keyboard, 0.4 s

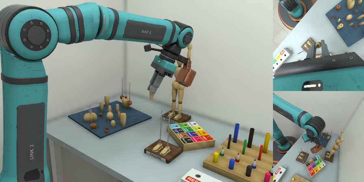R 65 350 980, -41 90 -12, -30 -1 95, 18. Camera 577, 1 34 94, 100 -2 0

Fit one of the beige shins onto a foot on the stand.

> d42 r11 s68 q13 x18
